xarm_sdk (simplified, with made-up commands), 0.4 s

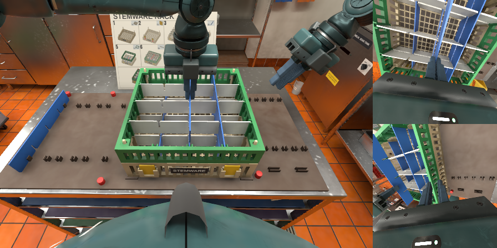R 519 -245 214, 1 50 -86, -1 -86 -50, 15. L 481 -10 206, 4 0 -100, -1 -100 0, 2. Base. Head 0 48. Camera 108 0 504, 67 0 -74, 0 -100 0
right.set_servo_cartesian([518.9, -245.2, 214.0, -149.8, -0.1, -0.5])
right.set_gripper_position(114)
left.set_servo_cartesian([480.7, -9.9, 206.1, 180.0, -2.5, -0.7])
left.set_gripper_position(14)
base.move(0.0, 0.0, 0.0)
head.move(-0.1, 48.1)

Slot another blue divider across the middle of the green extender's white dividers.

right.set_servo_cartesian([518.7, -245.3, 213.8, -149.8, -0.1, -0.5])
left.set_servo_cartesian([480.8, -9.9, 197.4, 180.0, -2.6, -0.8])
left.set_gripper_position(0)
base.move(-0.1, 0.1, 0.0)
head.move(0.0, 48.0)
